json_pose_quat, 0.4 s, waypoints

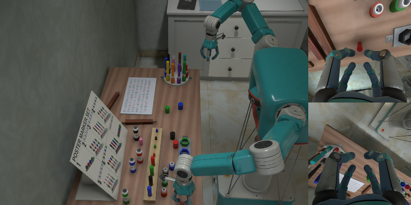R 344 -322 222, 0 0 -100, 20 98 0, 32, tips 0 -22 123, 22 0 123, 0 23 123, -22 0 123. L 466 496 91, 0 0 -100, 53 -85 -1, 31, tips 0 22 123, 22 0 123, 0 -22 123, -22 0 123. Base. Camera 481 1178 1259, 9 -73 -68, -100 -9 -4
{"right": {"position": [0.344, -0.322, 0.222], "rotation": [0.001, 0.099, 0.995, 0.000], "gripper": 0.032, "thumb": [0.000, -0.022, 0.123], "index": [0.022, 0.000, 0.123], "middle": [0.000, 0.023, 0.123], "ring": [-0.022, 0.000, 0.123]}, "left": {"position": [0.466, 0.496, 0.091], "rotation": [0.002, -0.962, -0.274, 0.001], "gripper": 0.031, "thumb": [0.000, 0.022, 0.123], "index": [0.022, 0.000, 0.123], "middle": [0.000, -0.022, 0.123], "ring": [-0.022, 0.000, 0.123]}, "base": [0.000, 0.000, 0.000]}

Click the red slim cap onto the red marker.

{"right": {"position": [0.344, -0.322, 0.221], "thumb": [0.000, -0.021, 0.122], "middle": [0.000, 0.024, 0.123]}, "left": {"position": [0.469, 0.495, 0.041], "rotation": [-0.001, -0.962, -0.274, 0.003], "thumb": [0.000, 0.023, 0.123], "index": [0.023, 0.000, 0.123], "middle": [0.000, -0.022, 0.122]}}
